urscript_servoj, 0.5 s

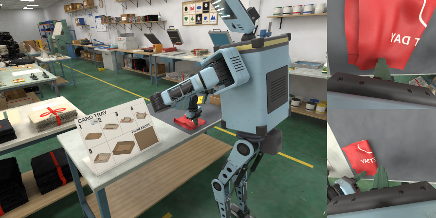R joints 74 37 -84 116 -110 71 77, 361 -63 916, 1 34 -94, 0 -94 -34, 0. L joints 67 41 -97 120 55 -64 84, 293 98 820, 0 -27 -96, 1 -96 27, 0. Torso joints 505. Base. Camera -525 1045 1474, 72 -58 -40, -64 -76 -5
servoj([1.2878, 0.6468, -1.4621, 2.0327, -1.9167, 1.2348, 1.3517]) # right
rq_move(255) # right
servoj([1.1755, 0.7170, -1.6921, 2.0978, 0.9569, -1.1090, 1.4691]) # left
rq_move(255) # left
set_torso([0.505])
set_base([0.000, 0.000, 0.0000])

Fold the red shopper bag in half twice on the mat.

servoj([1.2883, 0.6461, -1.4622, 2.0331, -1.9172, 1.2355, 1.3528]) # right
servoj([1.2168, 0.7916, -1.6706, 2.2038, 0.9579, -1.1703, 1.4842]) # left
set_base([0.000, 0.000, 0.0001])
